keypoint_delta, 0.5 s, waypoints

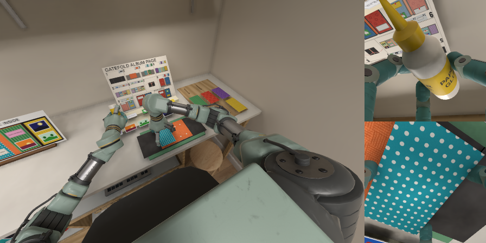R -119 571 393, 0 100 1, -88 0 -47, 106, tips 0 -66 146, 50 30 146, -51 31 147. L -346 459 471, -28 18 94, -93 19 -31, 34, tips 0 35 147, 19 -9 145, -15 -12 144. Base. Head -29 49. Camera 609, 0 75 66, 100 0 0

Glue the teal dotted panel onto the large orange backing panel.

R501505500508501505490501496t500497501i509503501m492503501 L500500500514497504486503495t500476491i499510497m504517494 B500500500
